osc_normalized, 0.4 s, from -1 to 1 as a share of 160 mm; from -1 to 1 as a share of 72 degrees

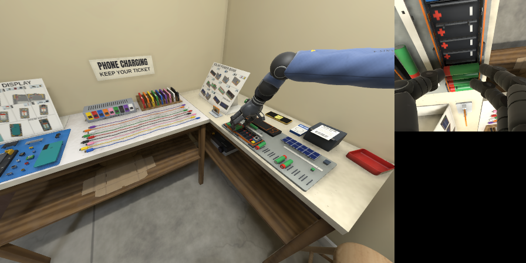R 815 48 46, 21 31 -93, -68 73 9, 52, tips 0 -39 176, 15 43 178, -15 29 176. Camera 137 30 475, 74 31 -60, 38 -92 0

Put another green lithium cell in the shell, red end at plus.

[0.000, 0.000, 0.000, 0.000, 0.000, 0.000, 0.16, 0.000, -0.064, 0.002, 0.000, 0.071, 0.001, 0.000, 0.056, 0.005]
